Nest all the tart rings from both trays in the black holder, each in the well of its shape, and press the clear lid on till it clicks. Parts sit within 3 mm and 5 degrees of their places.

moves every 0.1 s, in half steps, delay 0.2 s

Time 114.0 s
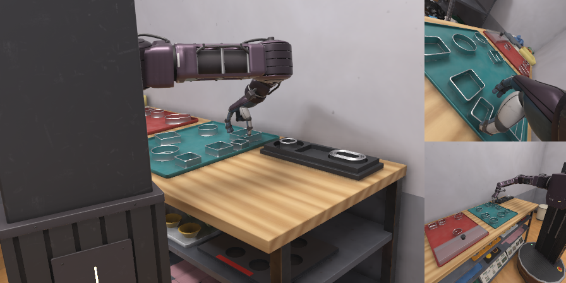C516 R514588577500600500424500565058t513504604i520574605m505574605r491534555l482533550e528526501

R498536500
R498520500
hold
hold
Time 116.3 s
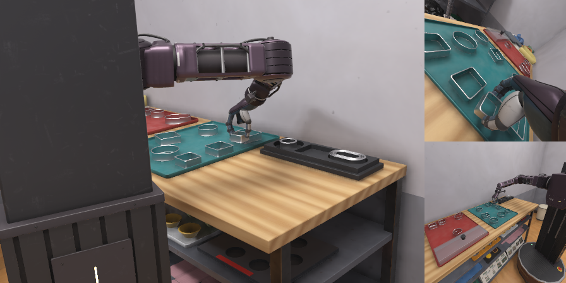C516 R515585577500600500427500568041t513513604i520566605m506566605r492534551l483533546e528526498

R538482472500540500500
R542496470500544500500
R542498470500544500500r500501498l500501499
R542500470500544500500
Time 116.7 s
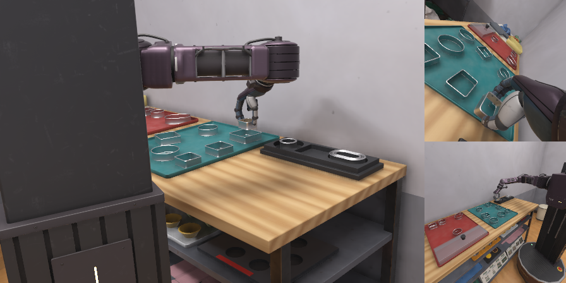C516 R522578572500600500446500584041t513513604i520566605m506566605r492534549l482533544e530525488

R540500470500542500500
R540500470500542500500
R540498470500542500500
R542498470500544500500
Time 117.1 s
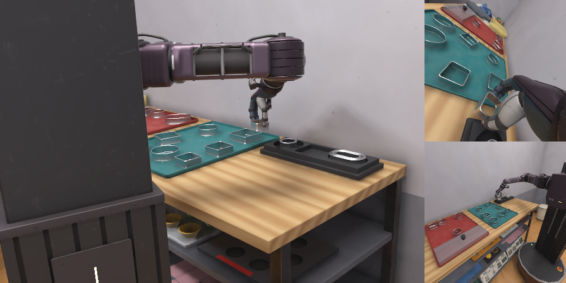C516 R530578566500600500472500596041t513513604i520566605m506566605r492534548l482534543e530522479

R540498472500542500500
R540500472500542500500e497486476
R542500472500544500500
R542500470500544500500
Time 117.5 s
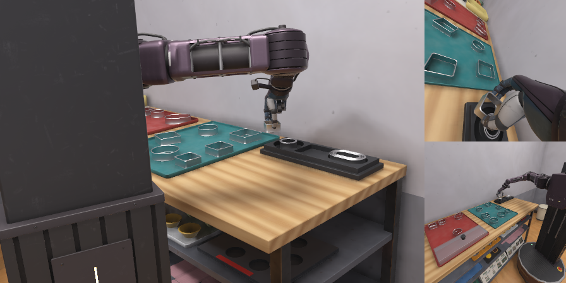C516 R539578560500600500501500600041t513513604i520566605m506566605r492534548l482534543e530518473

R540498470498542498500
R540498470498542498500
R540498472500542500500
R540500472500544500500
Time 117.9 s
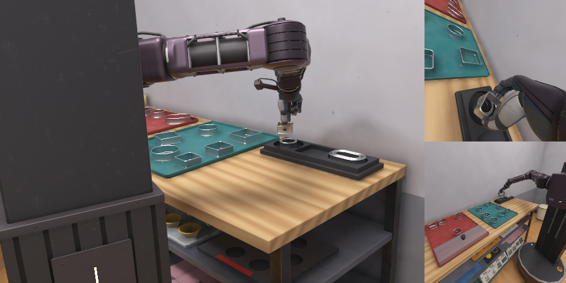C516 R547578554500600499530500595041t513513604i520566605m506566605r492534548l482534543e529514469

R542500472500544500500e499504490
R542500470500544500500
R540500472500542500500
R540504472500542498500
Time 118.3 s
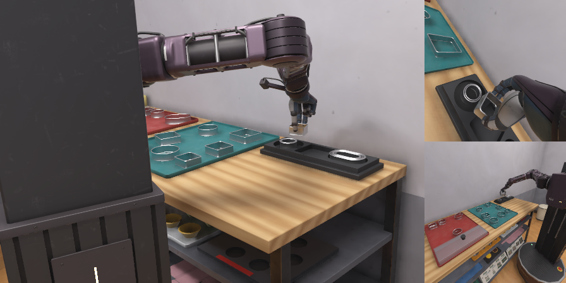C516 R556578548499600500556500583041t513513604i520566605m506566605r492534548l482534543e528514466

R533518476498538498500
R525542481500528500500
R513546491500516500500
R504532496
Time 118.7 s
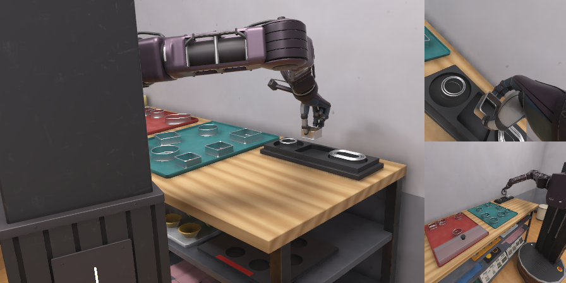C516 R563582543499600500575500566041t513513604i520566605m506566605r492534548l482534543e528515466

hold
R496500502
hold
hold
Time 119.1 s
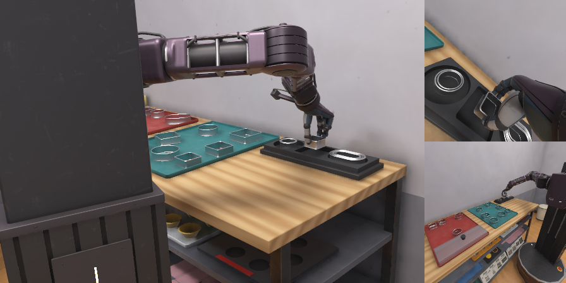C516 R564586543500600500577500564041t513513604i520566605m506566605r492534548l482534543e528517467

R498510504496500498500
R496520504496500496500
R496526504496500496500
R498522502
R498518502
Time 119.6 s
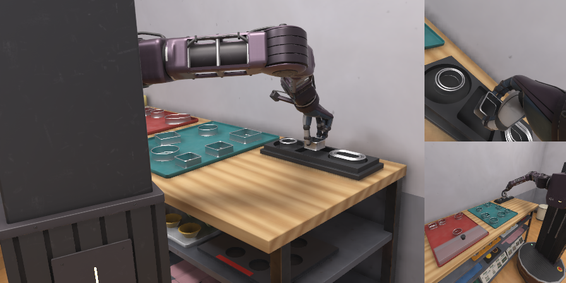C516 R564589543501600498577500564041t513513604i520566605m506566605r492534548l482534543e529519468

R498516502
R496510500
hold
hold
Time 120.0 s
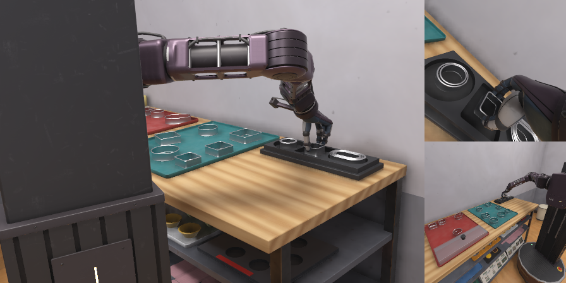C516 R564593544502600498577500564041t513513604i520566605m506566605r492534548l482534543e529520469

R498500500t500506499i500497500m500496499
R498502502t499500500i500499500m500499500
R498500502t500498500i500502500m500502500
R498496502t500496500i500504500m500505500
R498480500t500490500i500511500m500511500r500500502l500500501
R500460500t500488500i500513500m500513500r500500503l500500503
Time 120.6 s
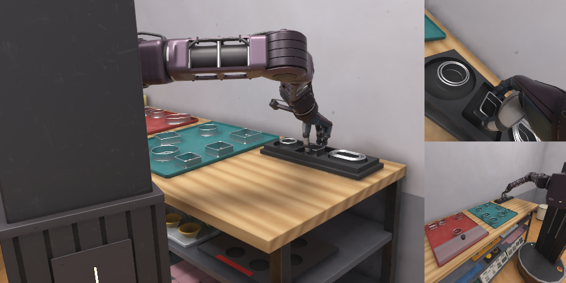C516 R564593544502600498577500564045t513510604i520567605m506568605r492534548l482534543e529520470

R508442500500504500500t500491500i500509500m500509500r500499503l500499502e497482488
R520440501502508500500r500499505l500499505
R546460500502516502500
R564486501504522502500
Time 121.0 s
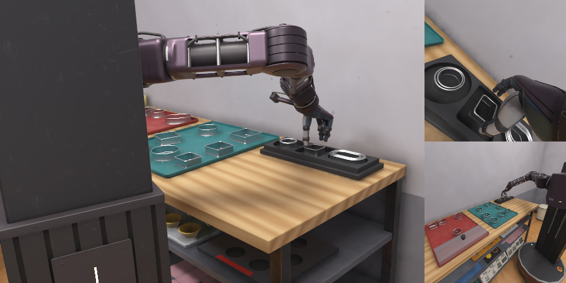C516 R566583543501600498578500562068t512499604i520579605m506579605r492534552l482533546e529517468

R552516501502518502500
R524534501r500500501l501500501
R502528500
R498514500
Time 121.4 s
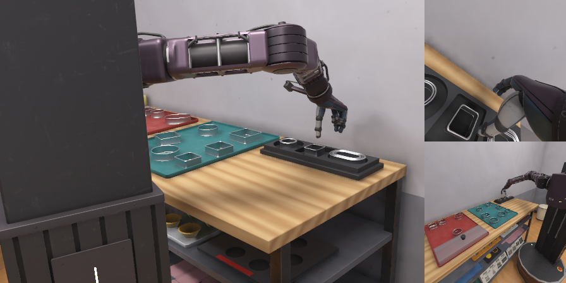C516 R575585544499600500584501554068t512499604i520579605m506579605r492533554l482533549e529518472

hold
hold
R496498502
hold
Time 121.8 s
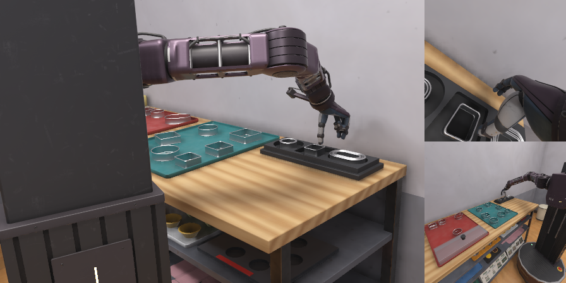C516 R575587543500600500584500554068t512499604i520579605m506579605r492533555l482533550e530519472

hold
B503501503
B513503511
B527507523
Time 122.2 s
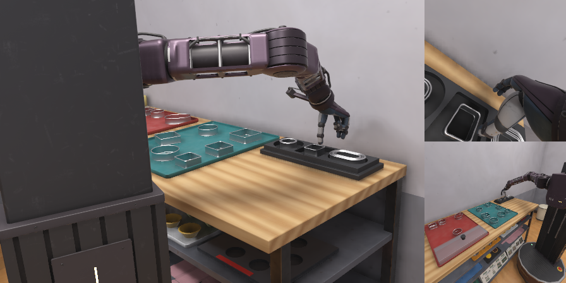C516 R575586544500600500584500554068t512499604i520579605m506579605r492533555l482533550e529519473

B541511535
B551515544
B558517550
B561518553
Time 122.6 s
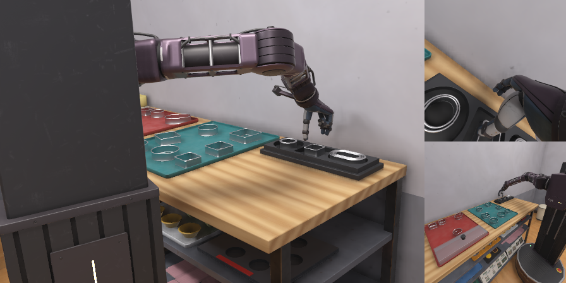C516 R560587564500600500580500560068t512499604i520579605m506579605r492533555l482533550e517519494

B561518553
B555517548
B547514541
B535510531
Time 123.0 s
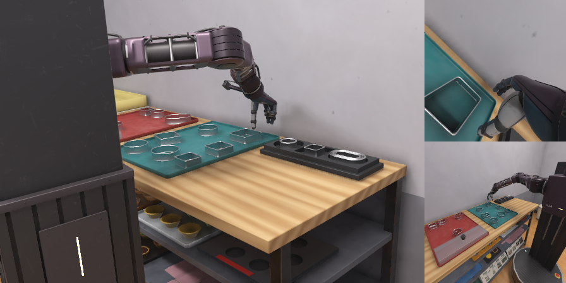C516 R524587602500600499571500571068t512499604i520579605m506579605r492533555l482533550e492519526

B521506519
B510502509
B511497510
B522492520
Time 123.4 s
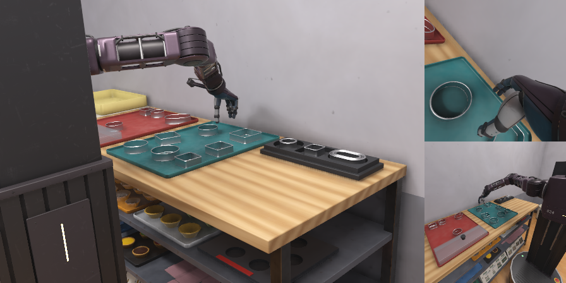C516 R503587620500600499565500576068t512499604i520579605m506579605r492533555l482533550e481519538

B537489532
B549486542
B558485550
B562484554
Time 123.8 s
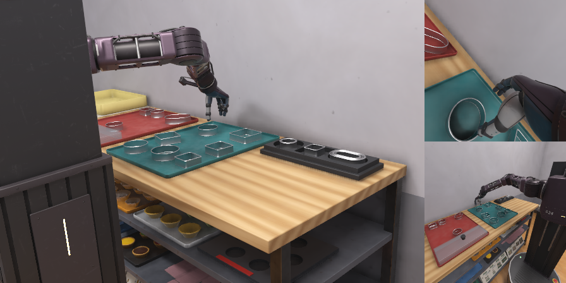C516 R486587641500600500558500581068t512499604i520579605m506579605r492533555l482533550e470519559

B561484553
B557485549
R500498496 B550487543
B538489534
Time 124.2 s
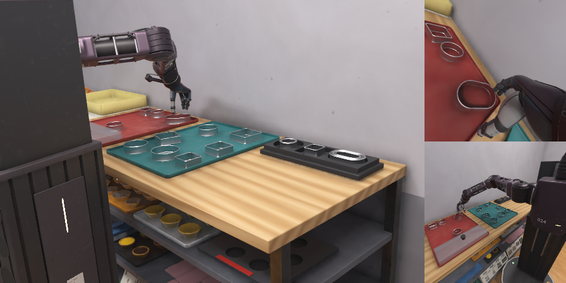C516 R450587677500600499546500589068t512499604i520579605m506579605r492533555l482533550e447519592

B524493522
hold
hold
hold
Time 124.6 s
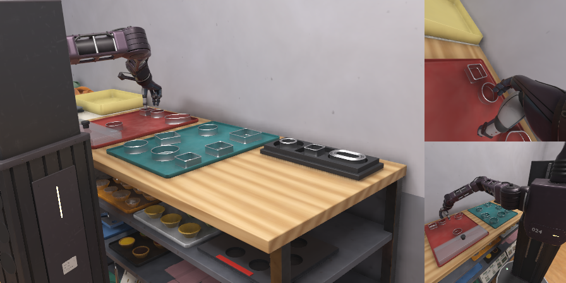C516 R431587692501600499539501592068t512499604i520579605m506579605r492533555l482533550e434519607

hold
hold
hold
hold
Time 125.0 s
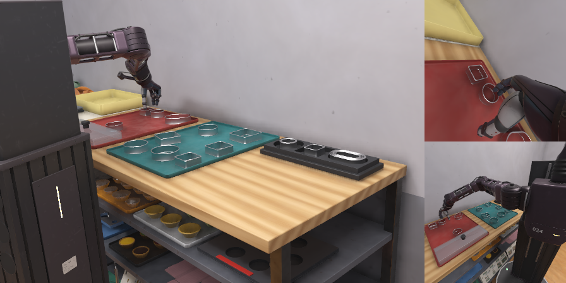C516 R432587690500600500540500592068t512499604i520579605m506579605r492533555l482533550e434519606

hold
R507500522
R516504545
R521506561
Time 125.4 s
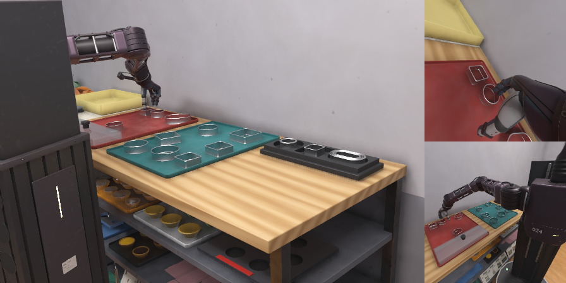C516 R432587691500600500540500592068t512499604i520579605m506579605r492533555l482533550e434519607

R519504559
R512500539
R505498516
hold
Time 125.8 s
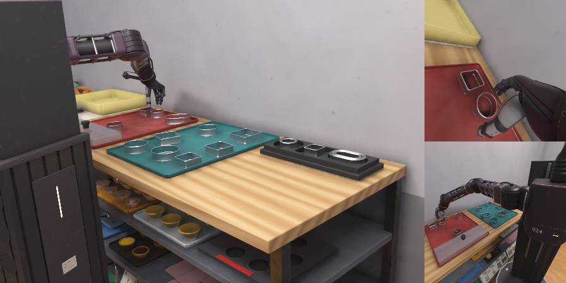C516 R436588702500600499540501592068t512499604i520579605m506579605r492533555l482533550e428522617

hold
R496500498502498500500
hold
R498498498
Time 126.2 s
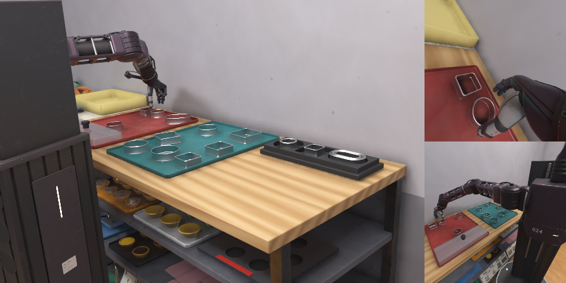C516 R437588703500600500540500592068t512499604i520579605m506579605r492533555l482533550e428522617

hold
hold
R498518498
R498536498498502498500
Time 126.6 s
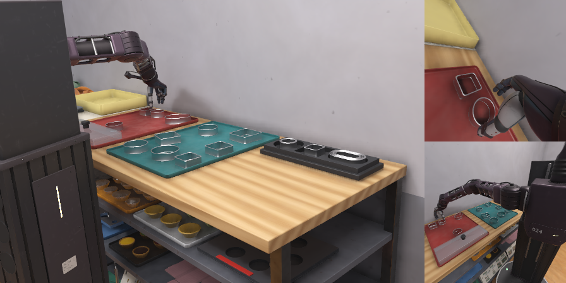C516 R437588703500600500539500592068t512499604i520579605m506579605r492533555l482533550e428522617

R498542498
R498532498
R498518498
hold
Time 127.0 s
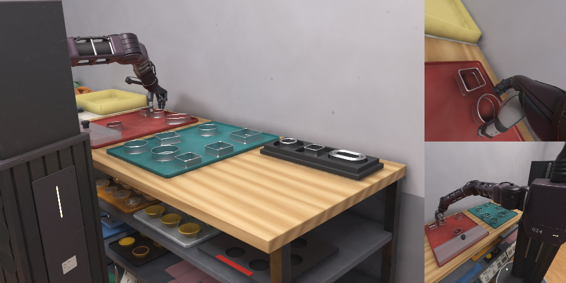C516 R437595703501600499540500592068t512499604i520579605m506579605r492533555l482533550e426524619

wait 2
Rt500510500i499495500m500490500
hold
Rt500505500m500495500
Rt500499500i500495500
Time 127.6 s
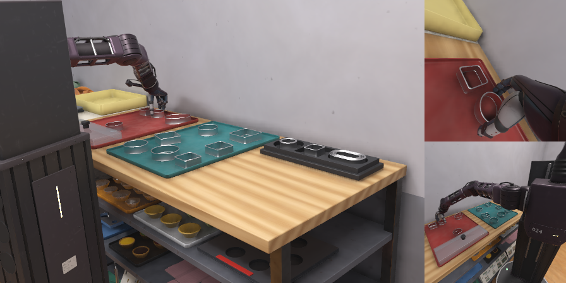C516 R437596703501600499540500592061t513503605i520577605m506575606r492533555l482533550e426525619

Ri500495500
Rt500503500i501500500m500498500
Rt500508500i500499500m500496499r500501499l500500499
Rt501513500i500497500m500494499r500500498l500500498
